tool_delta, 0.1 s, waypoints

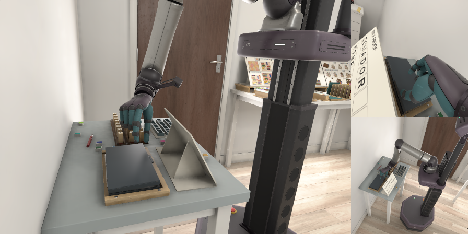R -80 227 564, 9 91 -41, -30 -36 -88, 29, tips 15 16 125, 15 77 126, 6 43 74, -10 40 66, -21 39 60. Base. Camera 300, 2 28 96, 100 -5 0

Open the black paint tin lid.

R520507535497511484499t500500500m500500499r500500500l500500500 B500500500
